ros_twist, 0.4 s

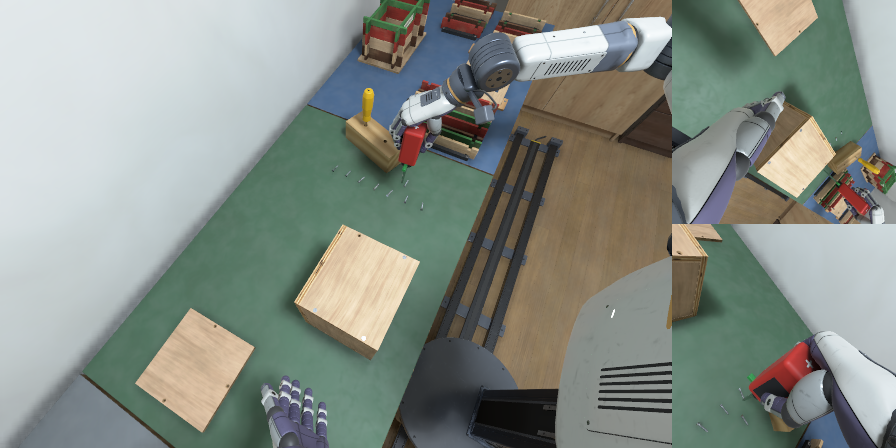R 484 -339 215, 0 1 -100, 91 41 1, 34, tips 24 24 124, 18 75 126, 3 70 125, -12 65 122, -28 67 110. L 432 170 289, 19 -97 -15, -36 -21 91, 29, tips 55 -104 75, 26 -141 100, 5 -153 102, -18 -145 98, -40 -123 85. Base. Camera 376 175 773, 26 -40 -88, -87 -49 -3

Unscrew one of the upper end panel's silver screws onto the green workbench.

right_twist: {linear: {x: -0.012, y: 0.035, z: 0.027}, angular: {x: 0.02, y: 0.00, z: 0.06}}
right_gripper: {position: 0.019}
right_thumb: {thumb_x: -0.003, thumb_y: -0.001, thumb_z: 0.002}
right_index: {index_x: 0.000, index_y: 0.000, index_z: 0.000}
right_middle: {middle_x: 0.000, middle_y: 0.000, middle_z: 0.000}
right_ring: {ring_x: 0.000, ring_y: 0.000, ring_z: 0.000}
right_little: {little_x: 0.000, little_y: 0.000, little_z: 0.000}
left_twist: {linear: {x: 0.000, y: 0.000, z: 0.000}, angular: {x: 0.00, y: 0.00, z: 0.00}}
left_gripper: {position: 0.028}
left_thumb: {thumb_x: 0.000, thumb_y: 0.000, thumb_z: 0.000}
left_index: {index_x: 0.002, index_y: 0.002, index_z: 0.002}
left_middle: {middle_x: 0.000, middle_y: 0.000, middle_z: 0.000}
left_ring: {ring_x: 0.000, ring_y: 0.000, ring_z: 0.000}
left_little: {little_x: 0.000, little_y: 0.000, little_z: 0.000}
cmd_vel: {linear: {x: 0.000, y: 0.000}, angular: {z: 0.000}}
